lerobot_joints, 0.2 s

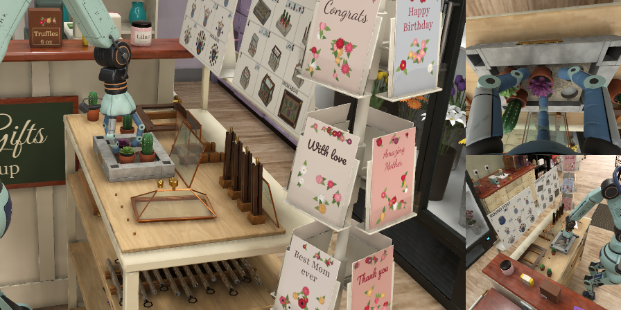R joints -19 15 125 -16 29 -23, 369 112 917, 9 -6 -99, 56 83 0, 54, tips 0 -35 146, 30 17 146, -30 18 146. Torso joints 266. Base. Camera 3 -1603 1617, 35 86 -38, 93 -35 7
{"j1.pos": -19.4, "j2.pos": 15.0, "j3.pos": 125.2, "j4.pos": -16.2, "j5.pos": 29.1, "j6.pos": -23.0, "grip.pos": 38, "thumb_x.pos": 0.0, "thumb_y.pos": -35.0, "thumb_z.pos": 146.3, "index_x.pos": 30.5, "index_y.pos": 17.4, "index_z.pos": 146.3, "middle_x.pos": -30.0, "middle_y.pos": 17.9, "middle_z.pos": 146.1, "t1.pos": 266.2, "forward.pos": 0.0, "left.pos": 0.0, "turn_left.pos": 0.0}

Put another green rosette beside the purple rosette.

{"j1.pos": -19.6, "j2.pos": 13.0, "j3.pos": 124.7, "j4.pos": -15.1, "j5.pos": 31.5, "j6.pos": -24.1, "grip.pos": 39, "thumb_x.pos": 0.0, "thumb_y.pos": -36.0, "thumb_z.pos": 146.3, "index_x.pos": 31.0, "index_y.pos": 17.8, "index_z.pos": 146.3, "middle_x.pos": -31.1, "middle_y.pos": 17.9, "middle_z.pos": 146.1, "t1.pos": 266.2, "forward.pos": -0.2, "left.pos": 0.2, "turn_left.pos": 0.0}
